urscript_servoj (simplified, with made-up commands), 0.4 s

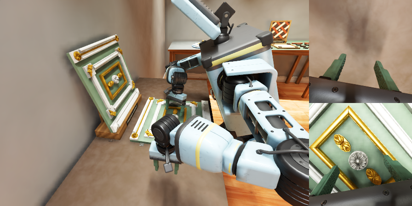R joints 90 13 -85 125 60 -94 47, 313 37 72, 11 19 -97, 87 -49 0, 98. L joints 106 101 -92 132 -96 81 -59, 298 453 97, 0 0 -100, 100 -1 0, 63. Torso joints 420. Base. Camera 244 794 623, 21 -81 -54, -98 -22 -5
right: servoj([1.5771, 0.2273, -1.4836, 2.1878, 1.0419, -1.6472, 0.8191])
right: rq_move(29)
left: servoj([1.8532, 1.7694, -1.6049, 2.3075, -1.6739, 1.4114, -1.0333])
left: rq_move(109)
set_torso([0.420])
set_base([0.000, 0.000, 0.0000])

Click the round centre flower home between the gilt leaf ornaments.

right: servoj([1.6228, 0.4887, -1.4144, 2.3374, 1.1761, -1.6471, 0.7107])
right: rq_move(1)
left: servoj([1.8545, 1.7706, -1.6033, 2.3089, -1.6730, 1.4130, -1.0333])
